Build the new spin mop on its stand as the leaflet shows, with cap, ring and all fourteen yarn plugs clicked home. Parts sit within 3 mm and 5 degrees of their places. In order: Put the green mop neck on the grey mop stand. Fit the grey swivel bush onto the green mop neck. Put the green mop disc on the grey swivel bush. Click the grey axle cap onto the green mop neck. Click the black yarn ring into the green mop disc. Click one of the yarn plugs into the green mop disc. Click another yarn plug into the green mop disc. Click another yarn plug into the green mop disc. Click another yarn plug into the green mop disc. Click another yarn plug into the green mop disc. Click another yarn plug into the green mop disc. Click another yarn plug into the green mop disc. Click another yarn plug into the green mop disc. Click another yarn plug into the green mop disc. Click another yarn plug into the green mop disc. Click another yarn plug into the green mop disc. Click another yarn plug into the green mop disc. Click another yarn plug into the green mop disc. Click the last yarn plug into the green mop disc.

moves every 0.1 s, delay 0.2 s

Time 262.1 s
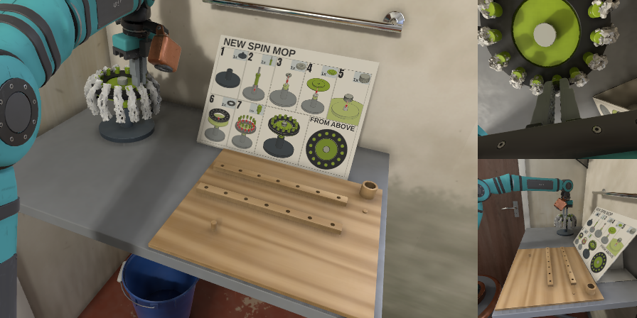C534 R440596471495600504557500582009

hold
hold
hold
hold
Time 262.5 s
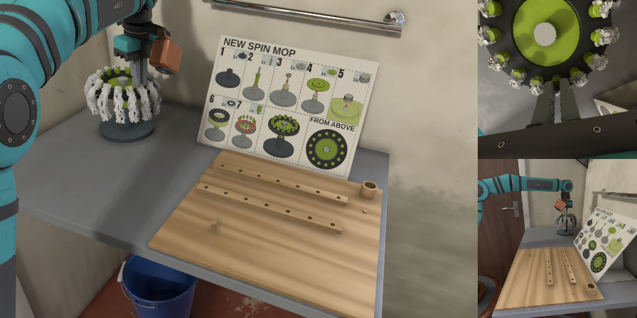C534 R441597471494600505557500582009

hold
R499503501499501499500
R498498502498501497500
R497495502497501496500
R497494502497500495500
R497494501
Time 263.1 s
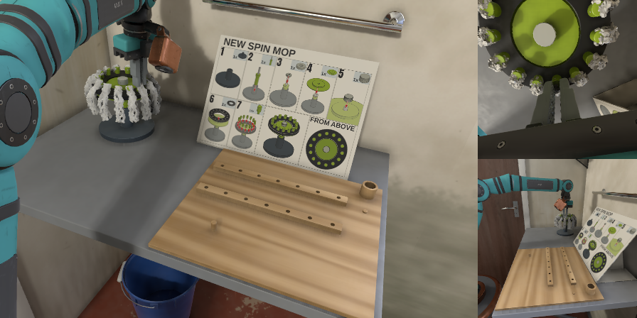C534 R441597472495600504558500582009

R498495500499500498510
R499497499499500499508
hold
hold
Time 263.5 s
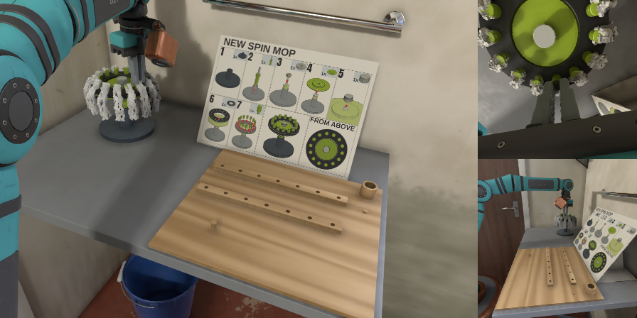C534 R440595472499600501558500582009

hold
hold
R501497499
R501492499
R501484499
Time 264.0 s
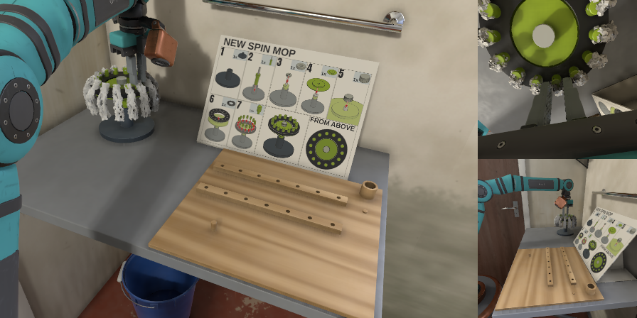C534 R440595472499600501558500582017

R500470498
R500458498
R500450498
R501449499500500499514
